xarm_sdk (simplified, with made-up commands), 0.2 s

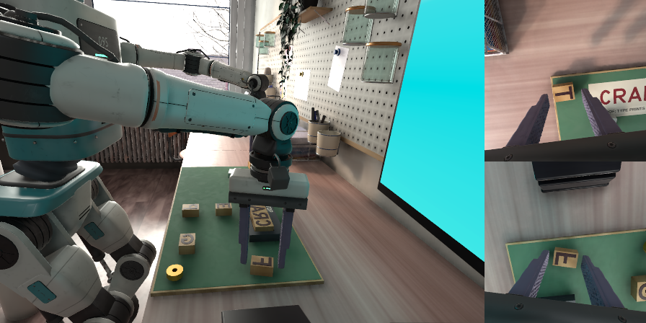R 526 -304 775, 0 0 -100, -99 16 0, 58. L 555 257 807, 0 0 -100, 13 -99 0, 58. Base. Camera 458 -713 1104, 5 94 -32, 100 -4 4
right.set_servo_cartesian([525.6, -303.8, 775.4, 179.8, -0.2, -99.2])
right.set_gripper_position(385)
left.set_servo_cartesian([555.3, 256.6, 806.7, -179.7, -0.1, 7.3])
left.set_gripper_position(385)
base.move(0.0, 0.0, 0.0)

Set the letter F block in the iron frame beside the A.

right.set_servo_cartesian([526.4, -303.4, 768.4, 179.9, -0.1, -99.2])
right.set_gripper_position(225)
